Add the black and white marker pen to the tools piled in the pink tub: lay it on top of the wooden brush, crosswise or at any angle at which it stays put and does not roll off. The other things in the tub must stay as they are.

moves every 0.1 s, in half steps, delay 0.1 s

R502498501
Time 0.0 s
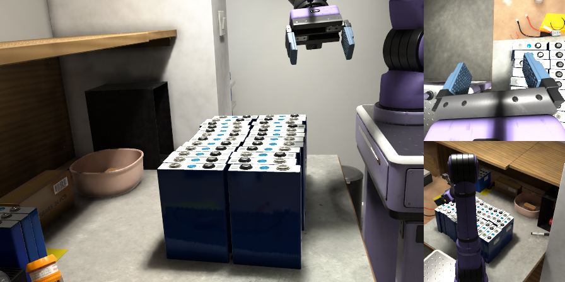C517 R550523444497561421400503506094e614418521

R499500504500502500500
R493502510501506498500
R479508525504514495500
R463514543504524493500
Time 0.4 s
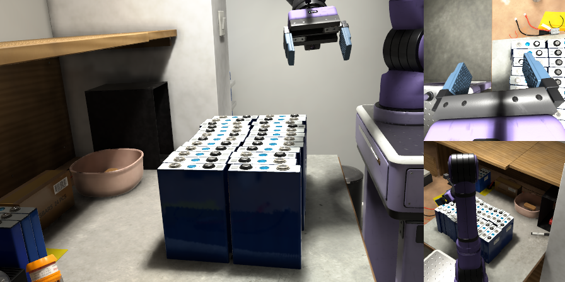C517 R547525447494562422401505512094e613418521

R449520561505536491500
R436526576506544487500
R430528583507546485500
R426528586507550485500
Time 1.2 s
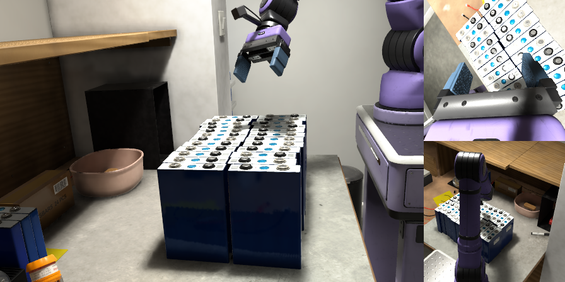C517 R518537482460572444433519572091e603420523

R435526591506550489500
R437528591506550489495
R437528593505550491500
R437530593505550491494
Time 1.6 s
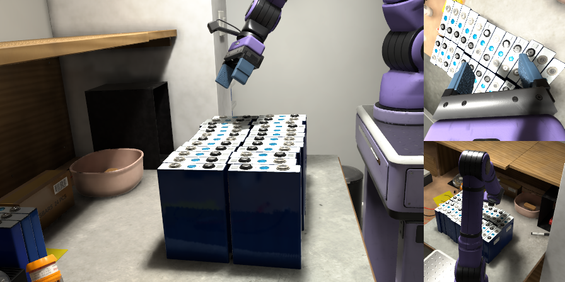C517 R504543503448578464466521592080e595423524

R439532592505552491500e451522489
R443534593507552492495
R446536590508550494500
R448540591508552494494
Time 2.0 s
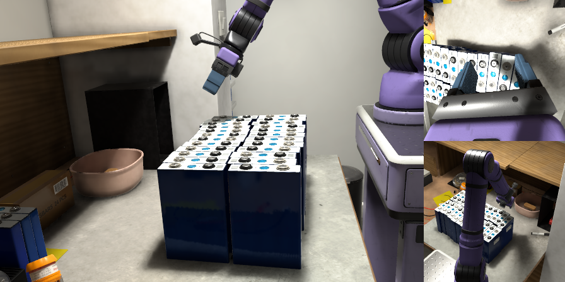C517 R491551524444582488505518598069e583428522

R452544590508552494500
R457546589510550495495
R462550587509550497500
R465552583509552497494
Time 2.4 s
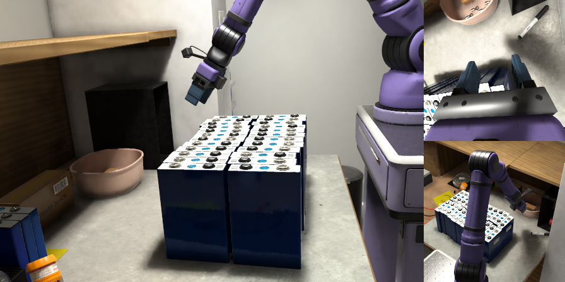C517 R481562544448584514543511590058e569438520

R470558581509550497500
R474564580508550496500
R477572572509550497500
R479582571511552497500
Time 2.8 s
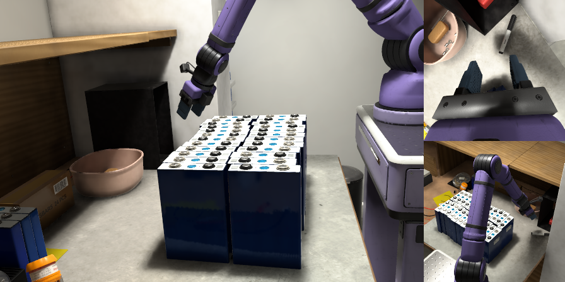C517 R475577561461584537574504567052e553452518

R480586557511546499500
R481586546512540502500
R484576531511530504500
R486560517510520503500
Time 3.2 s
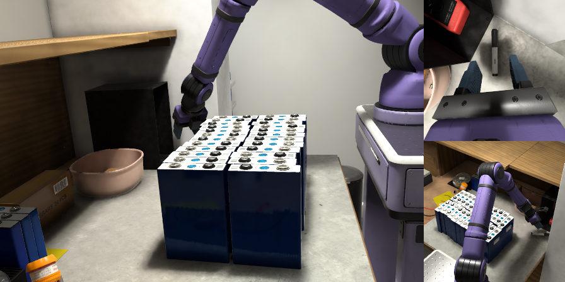C517 R471595572475580554591500542052e539472514

R489538507508514502500
R495522503506508502500
R498508499
hold
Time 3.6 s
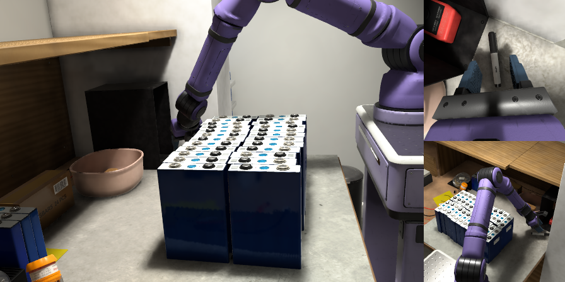C517 R469602573478578559593500536052e535480511

hold
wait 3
R504496499
hold
hold
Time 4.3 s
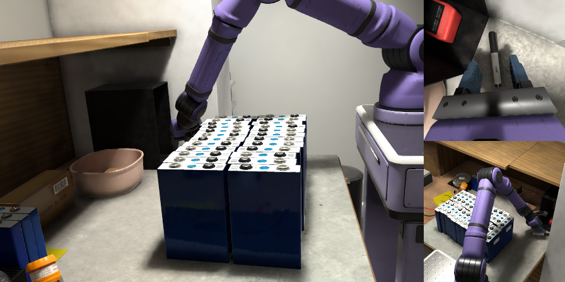C517 R469601573478578559593500536052e535480511

hold
R498510506
R492524512499500502495
R488540517
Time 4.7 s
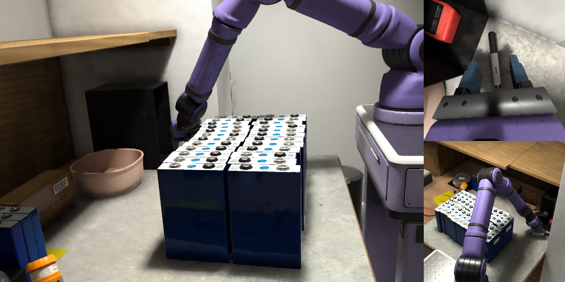C517 R468604574477578559593500536047e534482512

R488550517500498500497
R491544514
R496532511
R498518506
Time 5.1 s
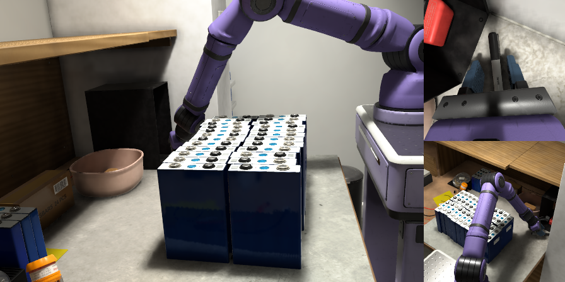C517 R466614578477578558593500536044e530491513

R501510503
hold
hold
hold
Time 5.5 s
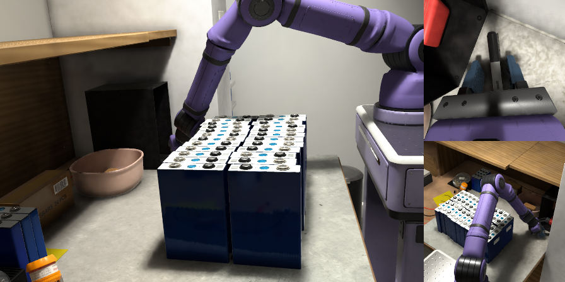C517 R466615578477578558593500537044e529493513

R502498501500500500469
hold
hold
hold
hold
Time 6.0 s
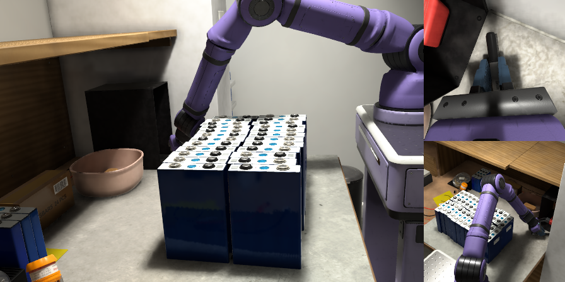C517 R466615578477578558593500537016e529493513

hold
R503490499
R506480495500502500500
R512458489499504497500
R517440480495506496500
R516426463494506494500
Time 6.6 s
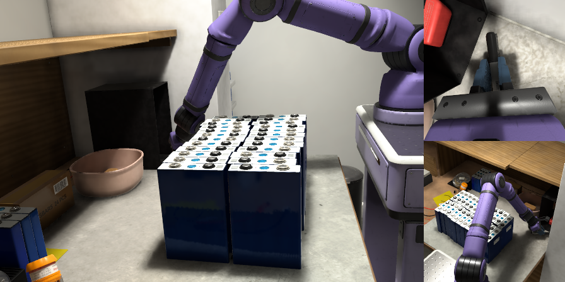C517 R467609576479578558594499535016e532484515

R511422445495506490500
R500432427497504491500e529444501
R487444414498500493500
R474458404500494494500
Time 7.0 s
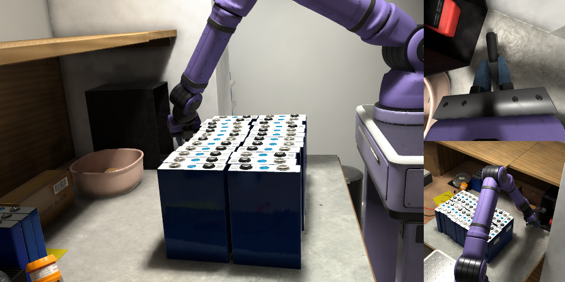C517 R468594563486582556595495532016e539471516

R464470409501488498500
R446478418503482503500
R428482431504476508500
R412484453505474512500
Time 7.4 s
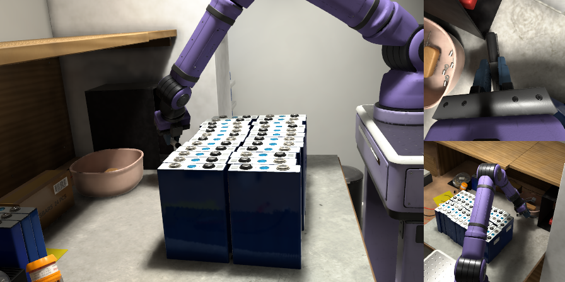C517 R458588545480581556591494541016e539473511

R399484474508474515500
R394486491508474515500
R392490501506472514500e472554504
R393498506505470512500e469560513
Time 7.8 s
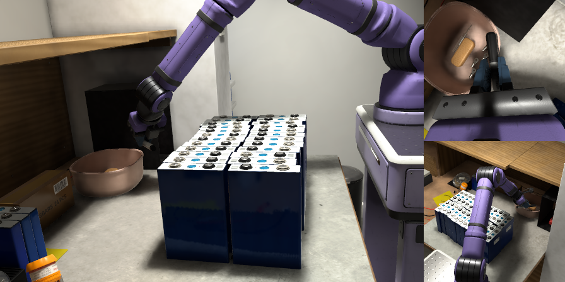C517 R436586539462575554581499558016e534482510

R396512505503470509500e463568530
R412534506501468503500
R430554503497466497500
R458556501495470494500
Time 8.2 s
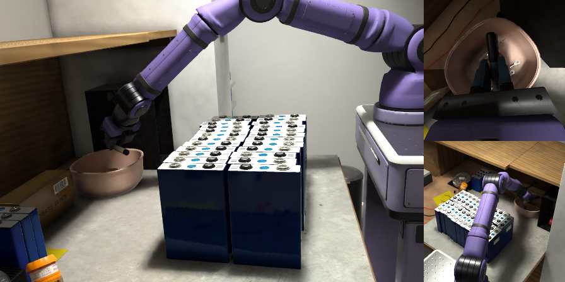C517 R415591540448573545566501575016e527498519

R481548500496474492500
R494530498496482492500
R497516501
hold
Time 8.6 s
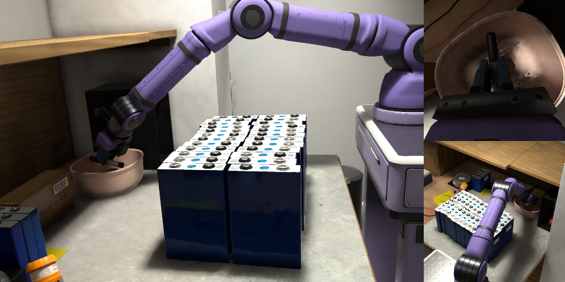C517 R410600540446577534553500585016e524504527

R503500499500498500500
hold
R504498501
hold
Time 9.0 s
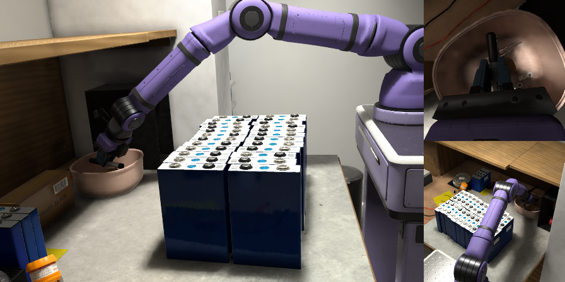C517 R410601540446577533552500585016e524504527

R503502499
R501506496
R502508494
R502506494
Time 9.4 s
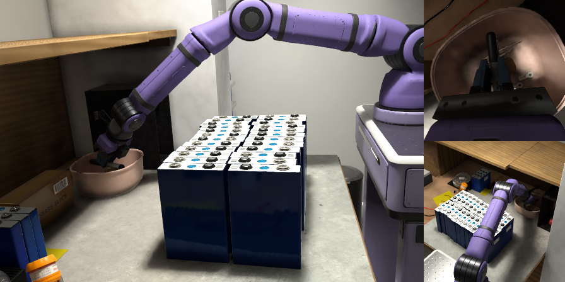C517 R410602539446577533552500585016e524505527

R502506494498500499500
R504506495
R503506497
R501508496
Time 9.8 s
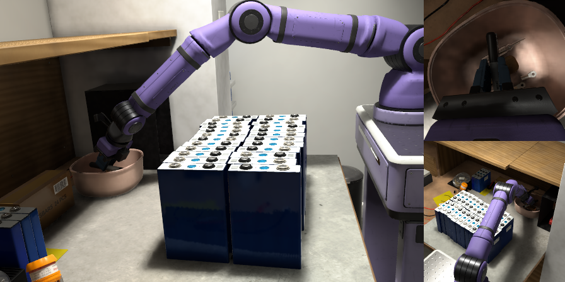C517 R410604538446578533552500585016e524506526

R502506501
R502504501
R503502499
R503504499
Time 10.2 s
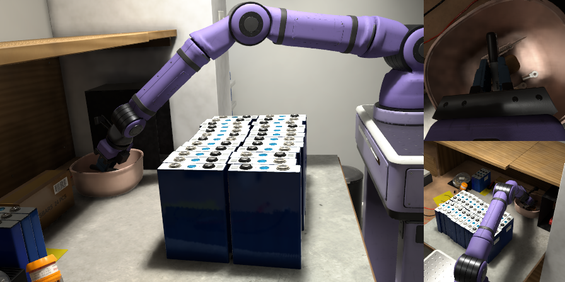C517 R410606538446578533552500585016e523507526

R502502501
R502498501
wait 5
R502498501500500500520
hold
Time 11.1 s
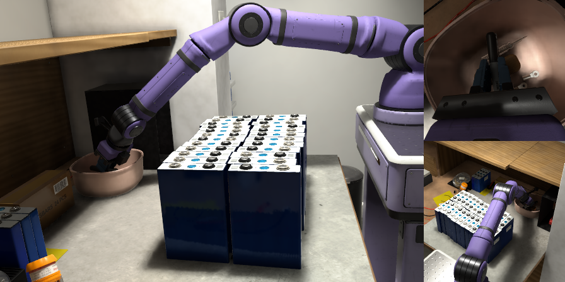C517 R410606538446578532552500585016e523508526

hold
hold
R503494499
R505484497
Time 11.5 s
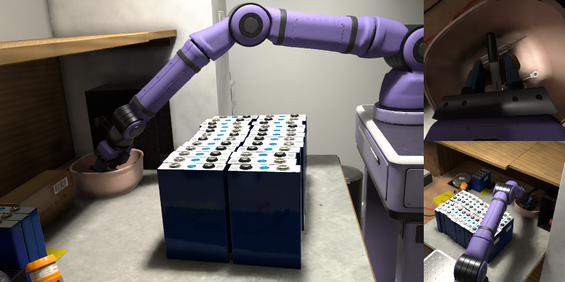C517 R410606538446578532552500585036e523507526

R510472495502500501506
R519456492502498501500
R533440488502496501527
R552432483501494503500
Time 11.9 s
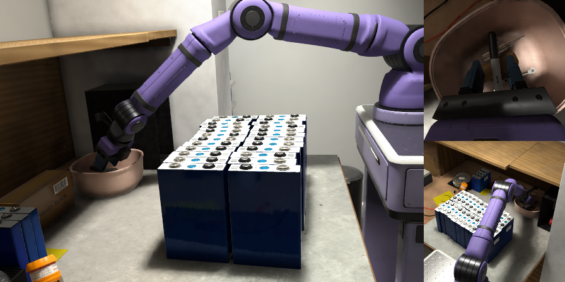C517 R413599537446577533551500586052e526497524

R562434478503492505523
R567436480505490506500
R565442481503490505510
R549456484501494504500
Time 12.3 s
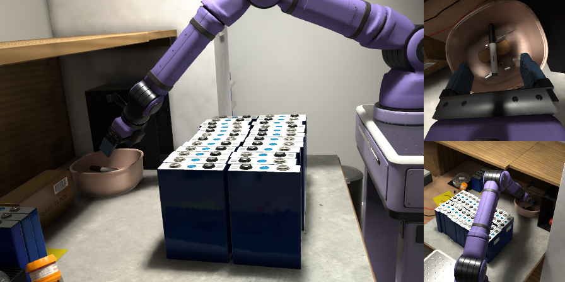C517 R426585532441574530545500589094e536478511

R530474491501496503500
R516488497
hold
R502498501
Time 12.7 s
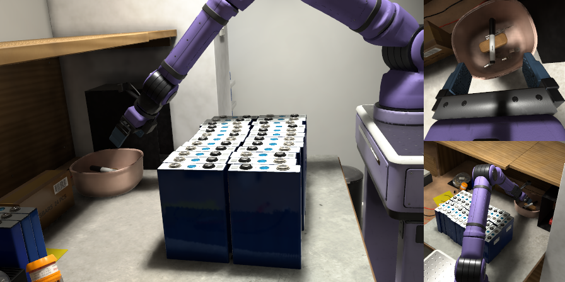C517 R432581531439573529543500590094e540474506

hold
hold
hold
hold
